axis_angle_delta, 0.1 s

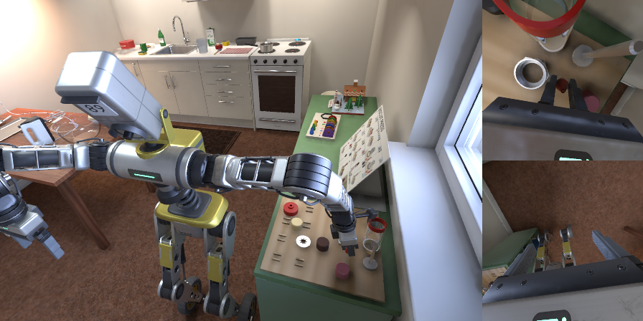R 373 -155 306, 0 0 -100, 0 -100 0, 110. L -17 613 51, -5 26 -97, 98 20 0, 23. Base. Camera 575 517 831, -74 -32 -59, -33 94 -10

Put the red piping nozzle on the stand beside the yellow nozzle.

right position: 0.0 0.0 0.0
left position: -2.0 -3.4 2.0; rotation: -0.01 -0.01 1.00 3.3; gripper: 2.1
base: 0.0 0.0 0.0
